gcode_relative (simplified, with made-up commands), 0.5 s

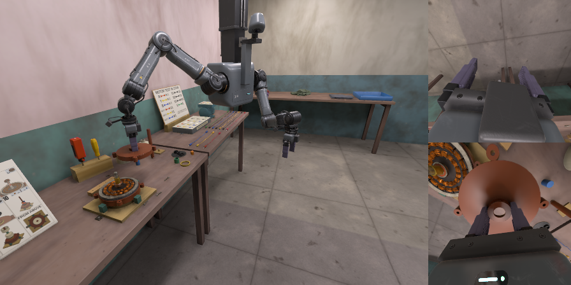R -30 -731 991, 0 0 -100, -94 33 0, 47. L 461 -44 867, 0 0 -100, 7 -100 0, 94. Base. Camera 895 -1093 1374, -65 65 -38, 72 70 -3

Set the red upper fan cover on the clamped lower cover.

T1 G91 G1 X64.9 Y-90.5 Z24.3 A0.4 B0.1 C1.0 S37.0
